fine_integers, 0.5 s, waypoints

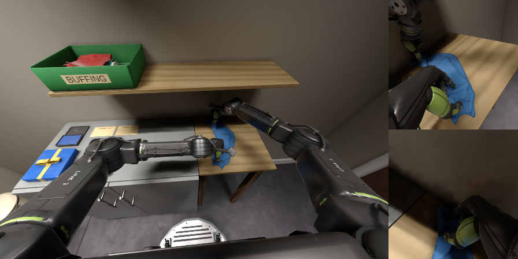R 668 -163 828, 2 22 -98, 100 6 4, 22, tips 15 21 124, 15 72 126, 6 44 74, -10 41 66, -21 39 60. L 417 -162 826, -12 -28 -95, -90 44 -2, 21, tips 15 -22 124, 15 -72 125, 6 -43 74, -10 -40 66, -22 -39 60. Base. Camera 103 -8 1382, 66 -5 -75, -8 -100 0
66804,-16305,82845,-20461,-21926,-2625,2216,1519,2098,12432,1549,7223,12560,597,4406,7374,-998,4056,6603,-2140,3923,5958,41662,-16206,82571,15201,-24456,2558,2091,1488,-2181,12392,1522,-7223,12519,637,-4320,7448,-970,-4008,6589,-2166,-3874,5953,0,0,0

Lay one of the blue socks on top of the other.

66118,-17096,85627,-20477,-21939,-2783,2272,1538,2019,12457,1536,7246,12562,589,4407,7384,-1000,4049,6567,-2087,3928,5886,41751,-16053,84367,15216,-24452,2550,2108,1501,-2170,12394,1487,-7216,12514,635,-4311,7447,-970,-4013,6555,-2147,-3868,5955,-1,-13,-2
